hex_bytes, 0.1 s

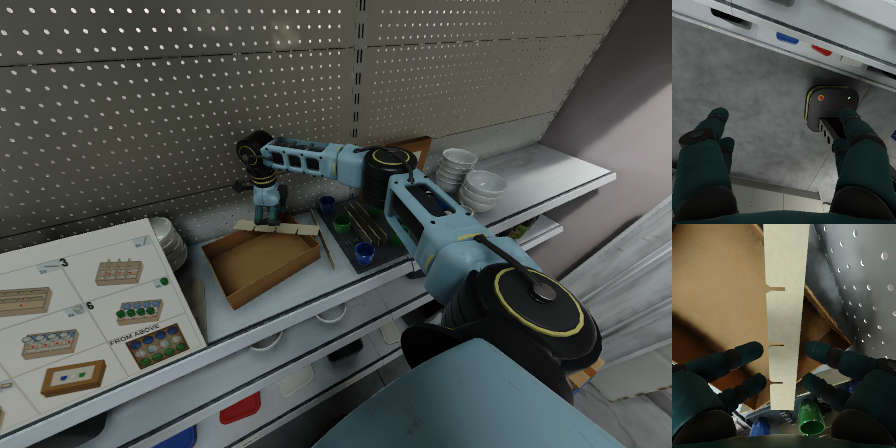R -180 448 489, 0 100 0, 7 0 100, 35, tips 18 -25 110, 19 26 110, -19 25 110, -19 -25 110. L -520 419 -163, 0 100 0, 74 0 67, 112, tips 19 66 131, 19 -66 131, -19 -66 131, -19 66 131. Base. Head -42 43. Camera 544, 0 69 73, 100 0 0

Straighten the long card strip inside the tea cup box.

8018027F7800800800B04800800800800800800800800800800800800800800800800800800000800800800800800800800800800800800800800800800800800
